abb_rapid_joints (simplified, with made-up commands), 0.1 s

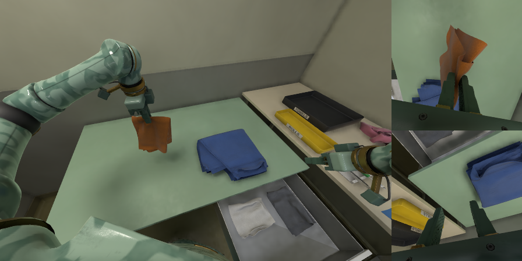R joints 37 71 -35 125 86 -82 50, 462 -314 1028, 50 17 -85, -34 94 0, 44. L joints 77 58 -59 114 132 -132 32, 442 288 1095, 10 -1 -100, 93 36 9, 9. Torso joints 378. Base. Head 15 46. Camera 130 22 1415, 67 18 -72, 26 -97 0
T_ROB_R: MoveAbsJ [37.3,71.1,-34.9,125.0,85.9,-82.2,50.0], v10, fine, tool0;
T_ROB_R: g_MoveTo 43.8;
T_ROB_L: MoveAbsJ [77.1,57.8,-58.7,114.3,131.6,-131.9,31.8], v10, fine, tool0;
T_ROB_L: g_MoveTo 8.9;
Set_torso [377.8];
Set_base [0.0,0.0,0.0];
Set_head [15.0,46.1];

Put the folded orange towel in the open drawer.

T_ROB_R: MoveAbsJ [37.3,71.2,-34.9,125.0,85.8,-82.0,49.9], v150, fine, tool0;
T_ROB_L: MoveAbsJ [77.2,57.7,-58.8,114.3,131.6,-132.0,31.9], v150, fine, tool0;
T_ROB_L: g_MoveTo 7.3;
Set_base [0.0,0.0,-3.3];
